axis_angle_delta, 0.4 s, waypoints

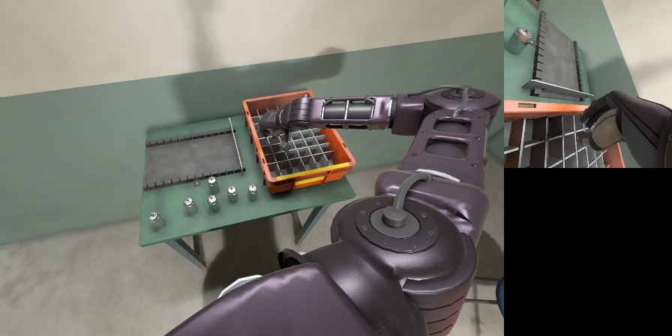R 471 -351 156, 14 -28 -95, 91 41 2, 14, tips 12 26 105, 20 53 105, 5 53 105, -8 34 55, -18 33 50. Base. Head -33 56. Camera 110 -42 660, 47 -30 -83, -55 -84 0

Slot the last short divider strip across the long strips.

position: 4.4 3.3 -1.4; rotation: 0.07 0.11 0.99 25.2; gripper: 1.4; thumb: 0.0 -0.1 0.0; index: 0.0 0.1 0.0; middle: 0.0 0.0 0.0; ring: 0.0 0.0 -0.1; little: 0.0 0.0 0.0
base: 0.0 0.0 0.0
head: 0.2 0.0
